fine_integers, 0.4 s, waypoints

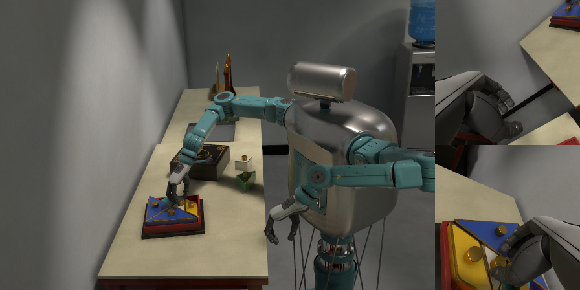R 534 -299 99, 0 0 -100, 94 33 1, 28, tips 16 25 124, 21 68 126, 4 69 126. L 421 270 226, 0 0 -100, -94 35 0, 28, tips 15 -25 124, 21 -68 125, 4 -68 125. Base. Camera 1022 1224 1032, -36 -84 -41, -90 42 -6
53423,-29924,9927,18184,25597,85,2840,1560,2502,12446,2117,6824,12576,364,6859,12567,42128,27045,22605,-17939,25768,-40,2763,1480,-2538,12416,2109,-6803,12540,387,-6800,12521,0,0,0

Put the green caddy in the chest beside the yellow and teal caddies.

53378,-29925,11519,18175,25612,59,2805,1579,2456,12448,2144,6822,12595,366,6797,12564,42120,27056,22602,-17940,25767,-39,2762,1498,-2471,12420,2155,-6790,12538,390,-6761,12517,-1,-2,0
